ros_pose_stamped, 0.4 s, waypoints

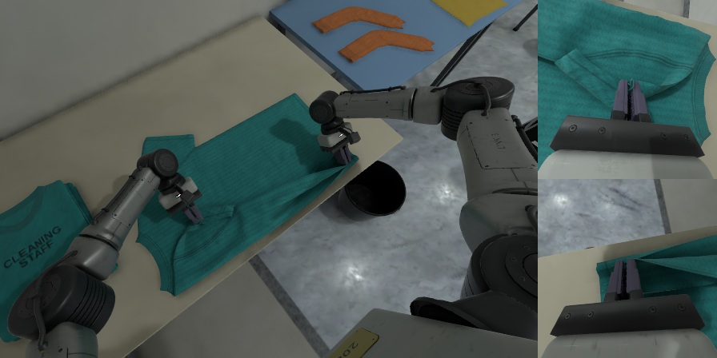R 356 -441 33, -71 0 -71, 0 100 0, 4. L 472 19 37, -71 0 -71, 0 100 0, 5. Base. Head -37 66. Camera 207 -36 704, 32 -24 -92, -60 -80 0
right_pose: {position: {x: 0.3564, y: -0.4410, z: 0.0329}, orientation: {x: -0.001, y: -0.924, z: -0.002, w: 0.382}}
right_gripper: {position: 0.0039}
left_pose: {position: {x: 0.4718, y: 0.0189, z: 0.0373}, orientation: {x: 0.000, y: -0.924, z: 0.000, w: 0.383}}
left_gripper: {position: 0.0050}
base: {forward: 0.0000, left: 0.0000, turn_left: 0.000}
head: {pan: -0.648, tilt: 1.157}

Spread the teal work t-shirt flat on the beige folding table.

right_pose: {position: {x: 0.3544, y: -0.4405, z: 0.0413}, orientation: {x: -0.001, y: -0.934, z: -0.002, w: 0.357}}
right_gripper: {position: 0.0000}
left_pose: {position: {x: 0.4561, y: 0.0189, z: 0.0595}, orientation: {x: 0.000, y: -0.933, z: 0.000, w: 0.360}}
left_gripper: {position: 0.0067}
base: {forward: -0.0001, left: 0.0000, turn_left: 0.000}
